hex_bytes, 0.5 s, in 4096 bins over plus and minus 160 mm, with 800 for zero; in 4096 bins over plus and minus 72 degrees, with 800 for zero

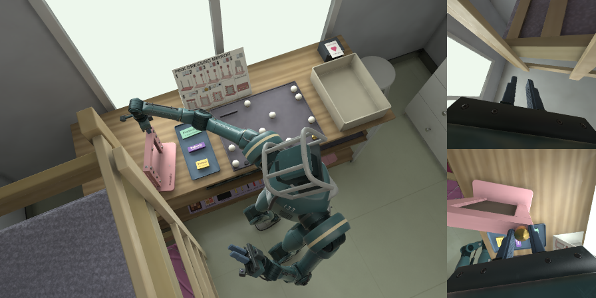R -468 1510 802, 0 100 0, -40 0 91, 28. L -40 1233 167, -68 -69 25, 23 -53 -82, 20. Base. Camera 1800, -5 91 41, 100 6 0

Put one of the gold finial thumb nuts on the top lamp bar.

7FC8098027FA801EA0FF2800800800800800800D09800800800
